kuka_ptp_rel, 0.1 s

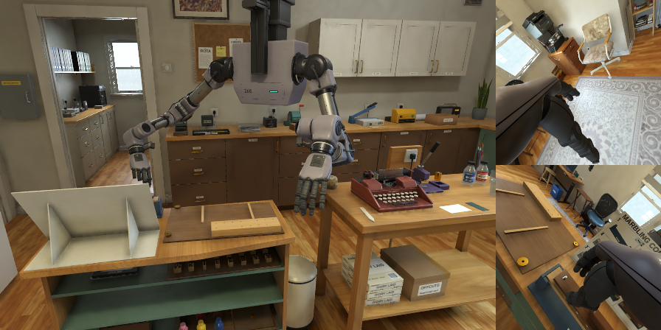R joints -13 53 101 82 -61 -60, 378 -431 1001, 2 -1 -100, 51 86 0, 39, tips 15 20 124, 23 74 125, 5 74 126, -11 40 66, -27 38 59. L joints 6 21 119 18 -86 10, 488 350 1126, 0 0 -100, -100 0 0, 96, tips 15 12 123, 26 -105 124, 5 -106 125, -16 -106 122, -40 -102 103. Torso joints 666. Base. Camera 1244 581 1478, -83 -47 -30, -49 87 -1

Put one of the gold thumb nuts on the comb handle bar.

R: PTP_REL {A1 -2.25, A2 -0.81, A3 2.77, A4 -0.98, A5 -0.84, A6 -1.54}
L: PTP_REL {A1 -0.03, A2 0.08, A3 0.03, A4 0.05, A5 0.01, A6 0.04}
